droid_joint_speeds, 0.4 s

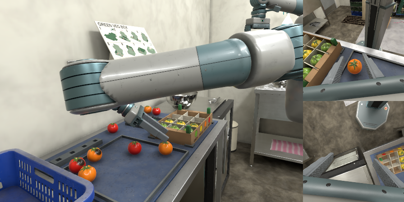R joints 124 49 -93 112 -61 102 -114, 490 -254 380, 0 0 -100, 0 100 0, 128. L joints 71 76 -87 101 -46 84 -104, 413 360 94, -39 -68 -63, -87 50 0, 58. Torso joints 772. Base. Camera -189 709 405, 87 -43 -24, -46 -89 -5

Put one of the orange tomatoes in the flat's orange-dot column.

[0.00, 0.00, 0.00, 0.00, 0.00, 0.00, 0.00, 0.00, -0.13, -0.06, -0.03, -0.07, -0.05, -0.09, -0.11, 0.55, 0.000, 0.000, 0.000, 0.000]
